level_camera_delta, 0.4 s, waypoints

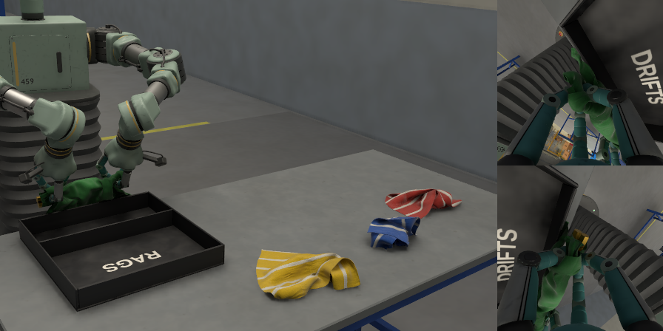R -456 555 1305, -31 85 43, -43 -53 73, 10, tips 0 -22 145, 0 2 144, -14 4 144. L -316 557 1388, -32 85 43, 43 53 -73, 3, tips 0 11 147, 1 -4 146, -12 -7 142. Base. Camera 655, 1 34 94, 100 -4 0

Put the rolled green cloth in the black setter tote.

R510499487500500500503t500521490i475484476m527489481 L510498487500500500519t500474482i472520472m520512486
